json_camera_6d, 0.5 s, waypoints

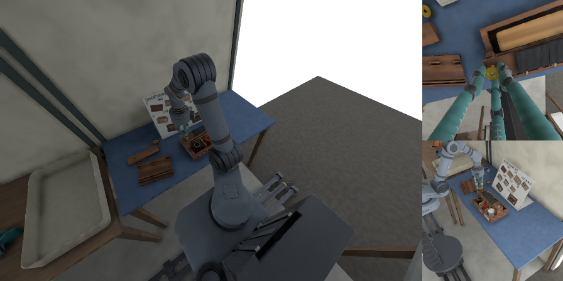R -155 -28 839, 0 61 79, 49 -69 53, 30. Base. Camera 808, 0 -61 -79
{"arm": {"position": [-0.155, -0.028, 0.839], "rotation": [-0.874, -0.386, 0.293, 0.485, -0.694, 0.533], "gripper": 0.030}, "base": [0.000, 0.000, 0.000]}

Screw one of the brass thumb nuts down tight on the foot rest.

{"arm": {"position": [-0.156, -0.028, 0.839], "rotation": [-0.994, 0.087, -0.072, -0.112, -0.788, 0.605], "gripper": 0.040}, "base": [0.000, 0.000, 0.000]}
